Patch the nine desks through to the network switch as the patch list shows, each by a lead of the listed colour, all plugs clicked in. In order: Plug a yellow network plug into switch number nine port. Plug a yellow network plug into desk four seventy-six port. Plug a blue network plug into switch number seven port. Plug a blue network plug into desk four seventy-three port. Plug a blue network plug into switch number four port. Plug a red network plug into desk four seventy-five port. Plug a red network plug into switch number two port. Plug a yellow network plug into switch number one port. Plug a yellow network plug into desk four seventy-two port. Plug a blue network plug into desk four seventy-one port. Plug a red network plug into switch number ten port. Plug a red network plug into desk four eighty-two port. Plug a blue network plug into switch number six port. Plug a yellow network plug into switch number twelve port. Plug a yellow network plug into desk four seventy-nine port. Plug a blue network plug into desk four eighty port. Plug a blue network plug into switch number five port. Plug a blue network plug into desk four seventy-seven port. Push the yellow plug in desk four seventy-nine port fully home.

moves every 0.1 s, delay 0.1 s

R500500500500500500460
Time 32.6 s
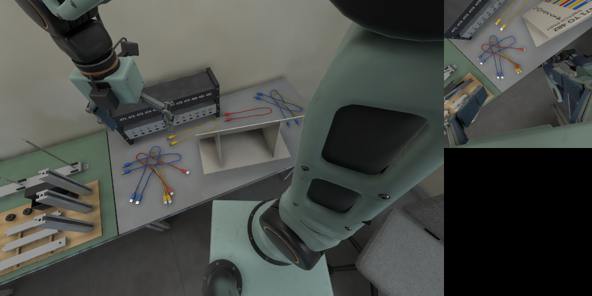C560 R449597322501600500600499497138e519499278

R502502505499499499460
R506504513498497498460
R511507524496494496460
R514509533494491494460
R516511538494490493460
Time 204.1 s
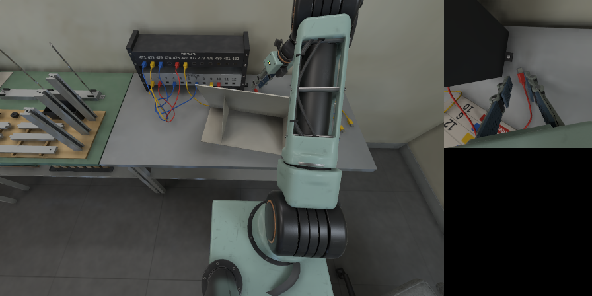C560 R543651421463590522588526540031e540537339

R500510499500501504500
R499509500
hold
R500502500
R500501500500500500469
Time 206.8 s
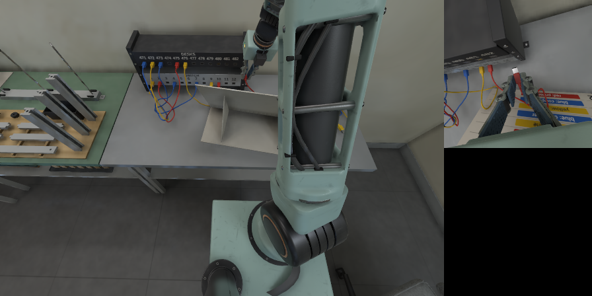C560 R523622403487594532599511506013e518510307

R481491505498504494500
R488488508499503496500
R494489510500503498500
R497495512500502499500
R499501512
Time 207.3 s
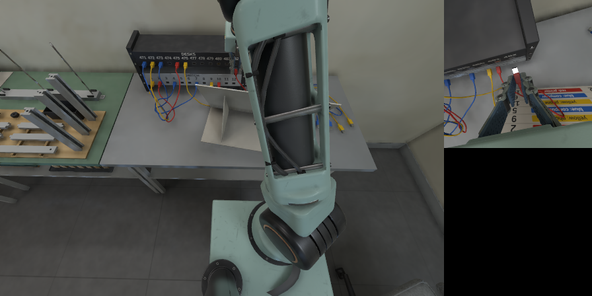C560 R514617406500596530600501499013e507512306

R500503507
hold
hold
hold
R499500500500500499500
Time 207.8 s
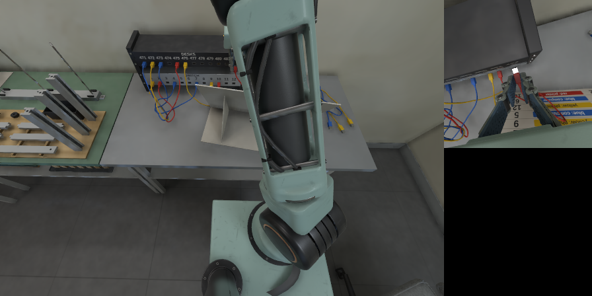C560 R514617409500596530600500498013e506514309

R498500501500502493500
R497500503500504488500
R497500505501504490500
R499500505501502495500
R501500505
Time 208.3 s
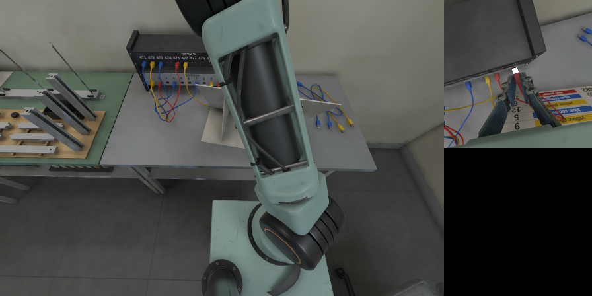C560 R513617411513595530599488494013e499517308

R501500505
R500500506
R500500507
R500500508
R500500508502499500500
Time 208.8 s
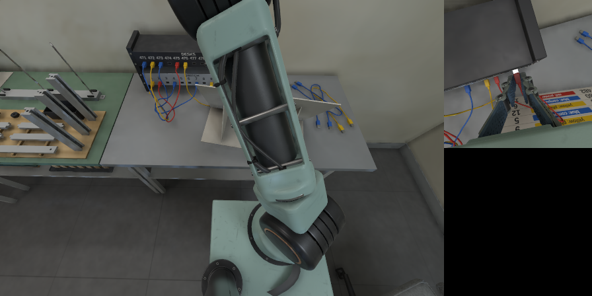C560 R513617413514595529599487494013e498519311

R500500509503499500500
R500499511503500500500
R500499513504500500500
R500499511
R500499513
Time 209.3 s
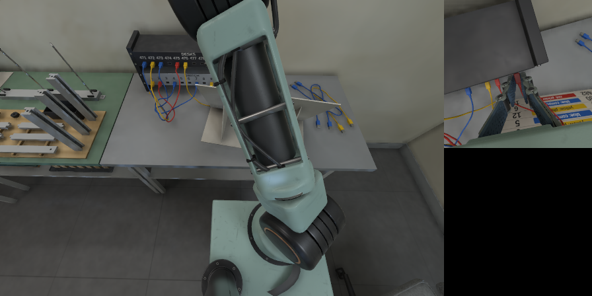C560 R513617415514594530599487494013e498520312

R500498515504500500500
R500499516505500500500
R500502502500500500500
hold
hold
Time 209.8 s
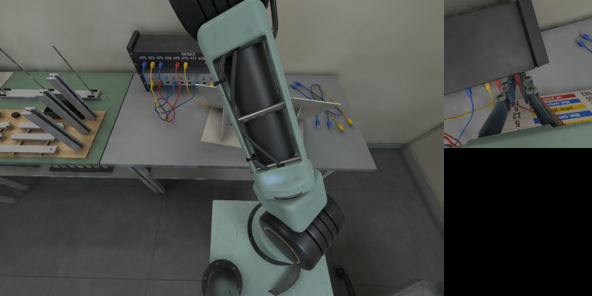C560 R513617416514595529599487494013e498521313

hold
hold
hold
R500501501500500500500
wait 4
R500500500
hold
hold
hold
R500500500500500500510
R500500500500500500509
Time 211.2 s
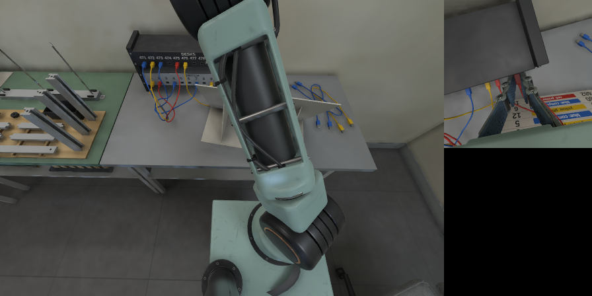C560 R513617415514594530599487494013e498520312

hold
hold
R499497499
R499488496
R500478491
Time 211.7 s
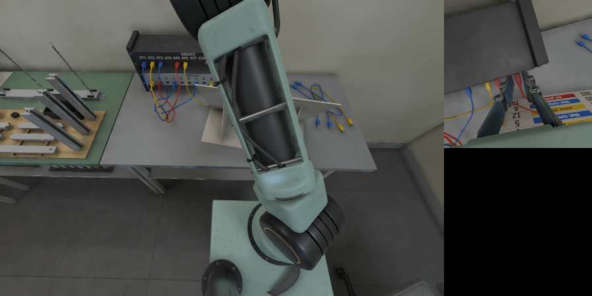C560 R513616415514594530599487494022e498520312

R502471487
R507474487500499500500
R518489492501496501500
R530505498501493502500
R541517502502492502500
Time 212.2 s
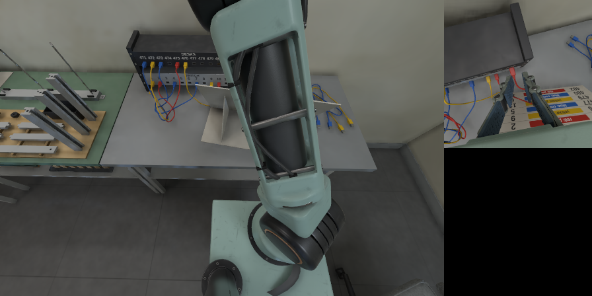C560 R517605410513594531599487497022e504513304

R546522504503491502500
R548524504503490502500
R548524505503489502500
R548524507503489503500e535505518
R547523508503489503500
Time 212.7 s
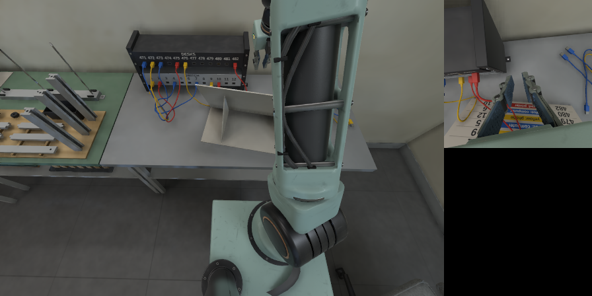C560 R541617411503593537599491514022e520511310

R546522510503488502500
R547522512503487502500
R546522515503487503500
R545522516503487504500
R545521517503487504500
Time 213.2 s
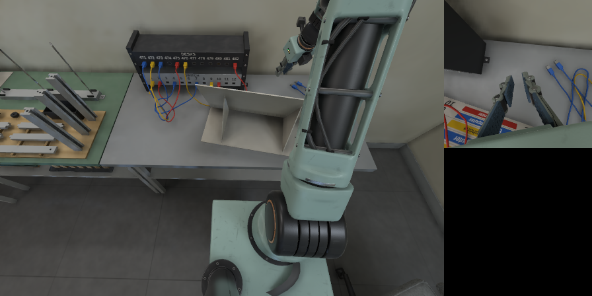C560 R566629418489591540593495536022e542519322

R544521518503487503500
R544521519504487503500e542542522
R542521519503488503500e540547519
R538518517503489503500e538548515
R531515513502491503500
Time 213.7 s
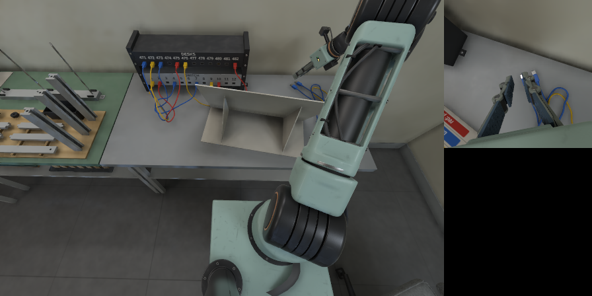C560 R590640428473588540582499558022e566540334

R521510509502494502500
R512506505
R505502502
hold
R500500500500500500500
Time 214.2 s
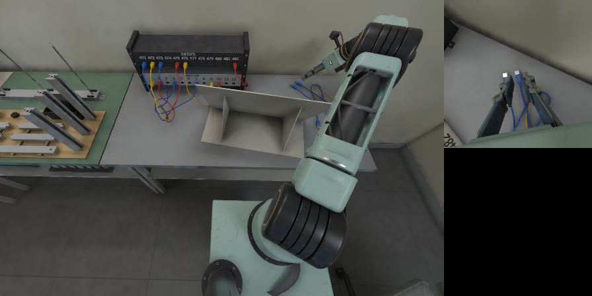C560 R601645432466586539576500565022e576556337

hold
hold
R498509500499500498500
R497517501497500497500
R496520501497500497500
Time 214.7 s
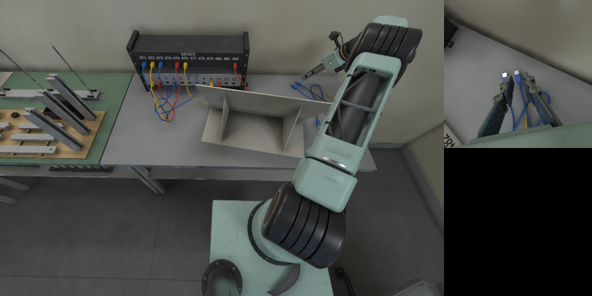C560 R601647432467586538575500566022e576556338

R497518500498500498500
R499515499
R500511500
R500506500
hold
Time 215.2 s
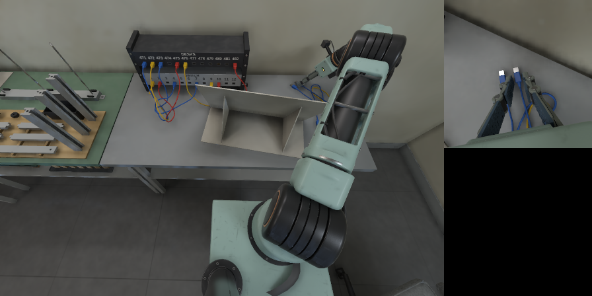C560 R599656432470589535575500566022e575561340

R500500500499500500500
R500500500499500500478
hold
hold
hold
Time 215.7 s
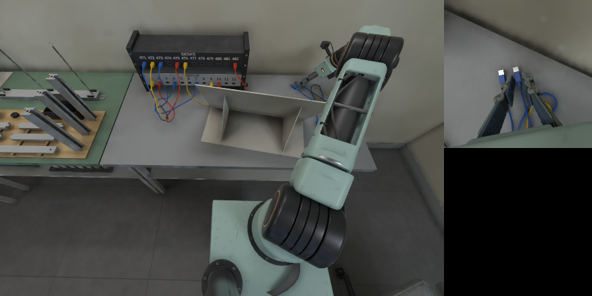C560 R599656432469589534575501566014e575562340

hold
hold
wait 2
R499489500
R496479499500498499500
R487478496499493498500
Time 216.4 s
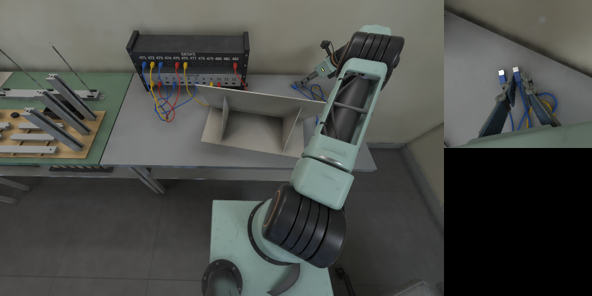C560 R599655432469589535575500566013e575560340

R478485493498489498500
R471491490497485497500
R467495489496484497500
R465496488496484497500
R465494487497485496500
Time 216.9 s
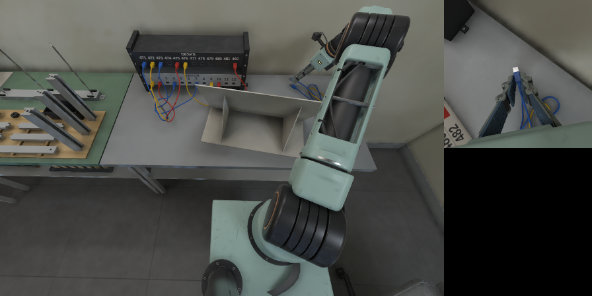C560 R587647428468591525560500580013e568552340

R465488485498487496500e475477497
R464485484498490496500e473473494
R465481482497494497500e474470490
R467477481497496497500
R468475481498498497500
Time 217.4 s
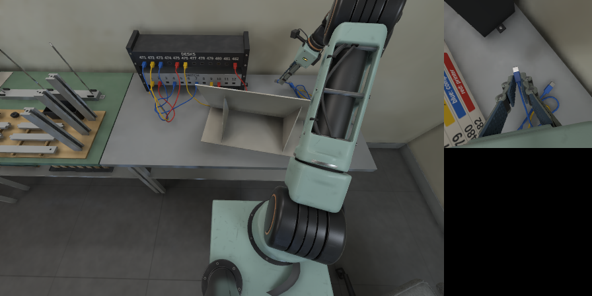C560 R568640419470594514542499591013e555538337

R469473481498500497500
R469473481498502498500
R468473482498503498500
R467474484498505498500
R466475486498506498500
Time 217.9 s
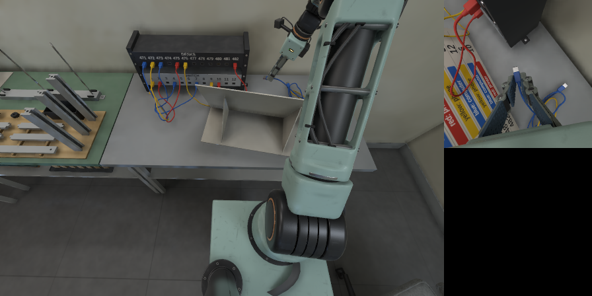C560 R550626409476596512543499590013e542521325

R465478488498507499500
R463481490499508500500
R463483491499509500500
R466485494499509500500
R473490497499507500500
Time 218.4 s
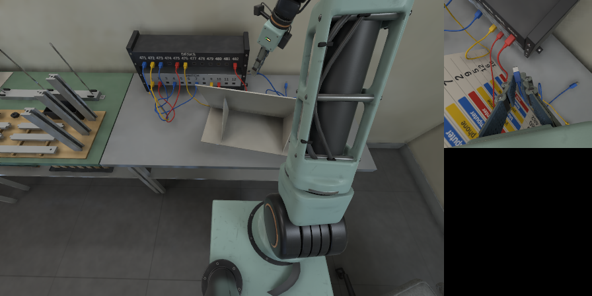C560 R531614403480597514556500583013e532512313

R480494498499505500500
R479494498500506501500
R474493498500508501500
R467493497500511500500e483496489
R464493497501514500500e480496487
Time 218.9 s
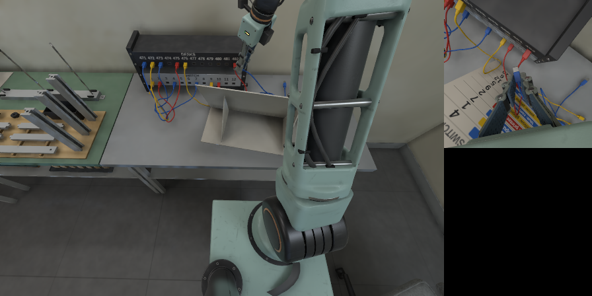C560 R517610401481597516566501575013e526509309

R461494495501517500500
R460497495501520501500
R460500495501522501500
R461503494502524501500
R461505494502526501500
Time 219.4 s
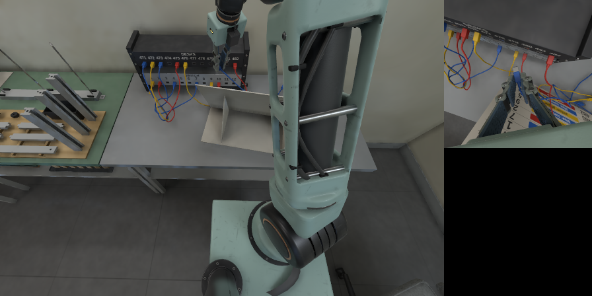C560 R496608399488597523588500548013e515508302

R463508494502526501500
R466514497504524501500
R471520500506521501500
R478527504507514501500
R486533507509507501500
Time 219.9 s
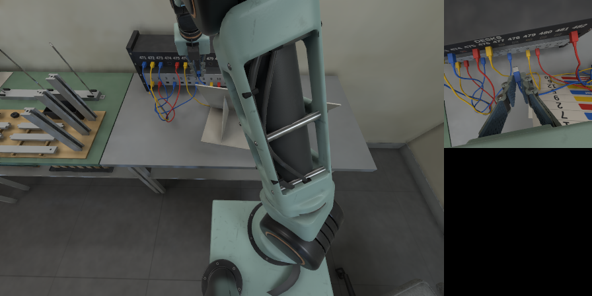C560 R477614397499595532600500505013e500511298

R492537509510503501500
R494536510510501501500
R493533511508500500500
R492529511507500500500
R490521510
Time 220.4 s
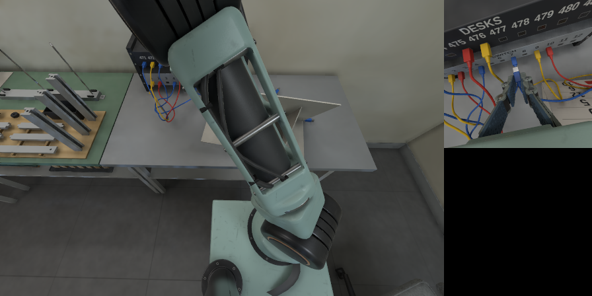C560 R472633402501588547600500498013e488519300

R489515509502500500500
R488512509
R486511509
R487508509
R490506507
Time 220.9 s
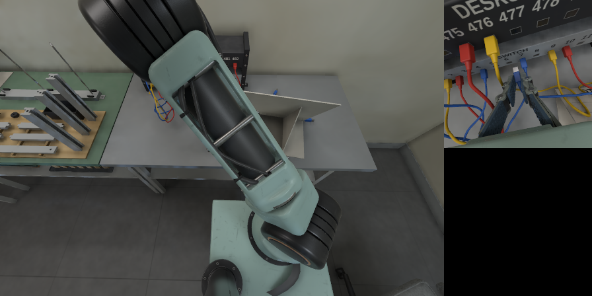C560 R465642407501586551600500497013e481527305

R495504503
R498501501
hold
hold
hold
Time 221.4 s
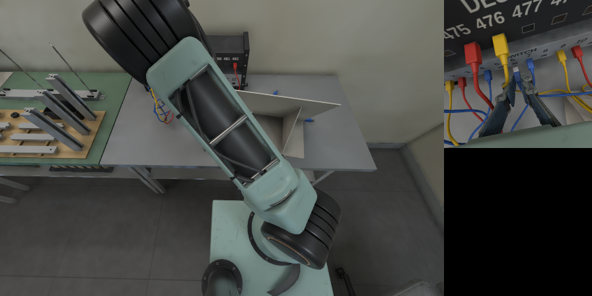C560 R463643409501586551600500498013e479530306

hold
hold
R500500501501500500500
R501499503
R501499504501500499500
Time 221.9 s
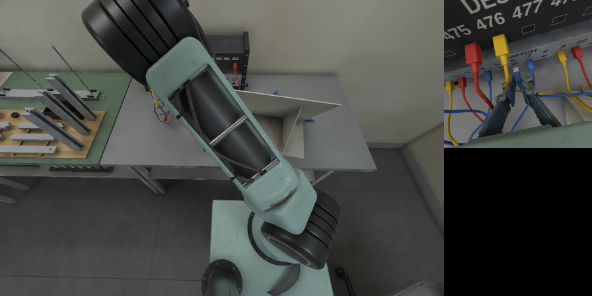C560 R463643409501586552600500498013e479530306

R500499505
R500500505
R500500506
R500500506
R500500507
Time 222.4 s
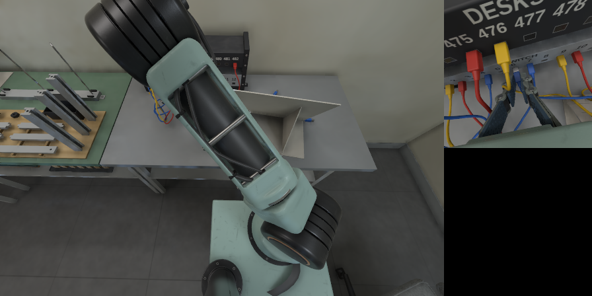C560 R463643412502585552600499498013e479531307

R500500507501500500500
R500500509
R500500509502500500500
R500500511
R500499512503500501500
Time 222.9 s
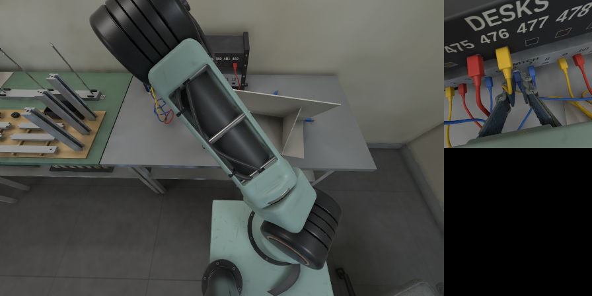C560 R463643414502585552600499498013e479532309

R500499514
R500499512503500500500
R500499514504500500500
R500499516
R500502502500500500500
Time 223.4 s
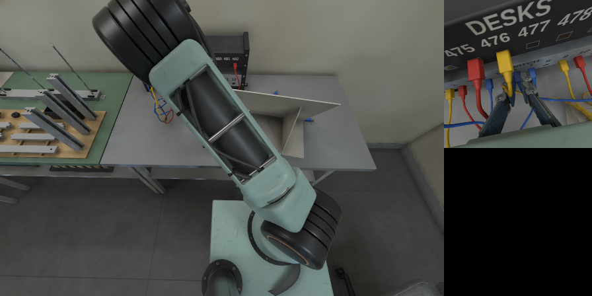C560 R463643415502585553600499498013e479532310

hold
hold
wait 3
R500501501500500500500
hold
hold
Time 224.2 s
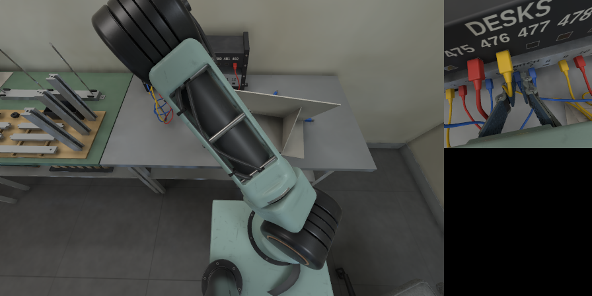C560 R463643414502585552600499498013e479532309

hold
hold
R500500500
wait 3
R500500500500500500510
R500500500500500500506
hold
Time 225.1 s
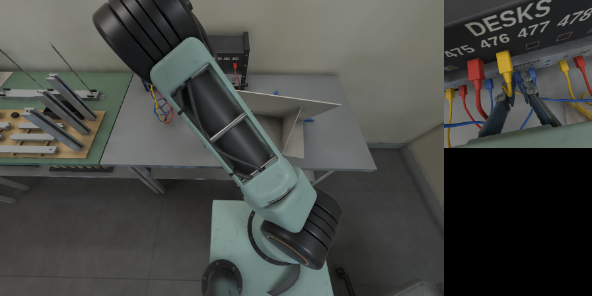C560 R463643414501585552600500498018e480531309

hold
R499498499
R499491493
R500482486
R503473481499501500500
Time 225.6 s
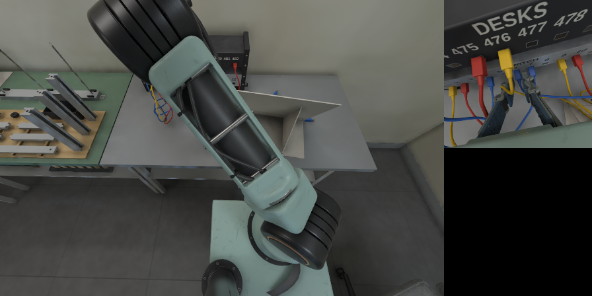C560 R463640412501585552600500499019e480530307

R507468479496501500500
R513465480492500500500
R518465481490500500500
R520467483489500500500
R518474485490500500500
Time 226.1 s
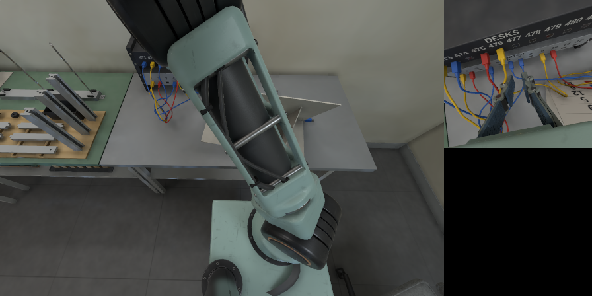C560 R469623401501591542600500498019e489517298

R513487490
R508504496499501500500
R502523504504501500500
R498534510508501500500
R498535511508502499500
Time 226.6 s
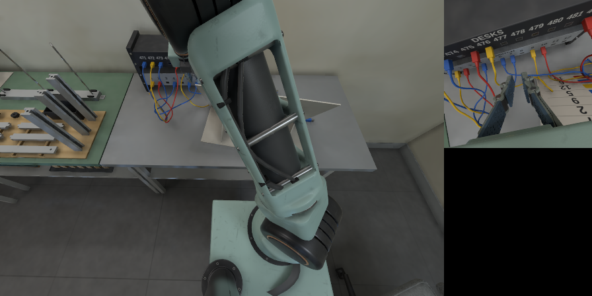C560 R473624399501592540600500497019e495514298

R503526511506504499504
R513508511502509500500
R523491510498513501500
R529478508494515502500
R533473507492517502500
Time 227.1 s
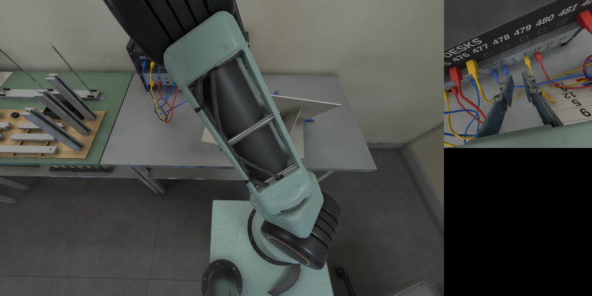C560 R480629405508590543598500482023e488519301

R535472506491517502500
R538474505492516503500
R542477504492514503500
R545480502493513503500e515499512
R547485500493511503500
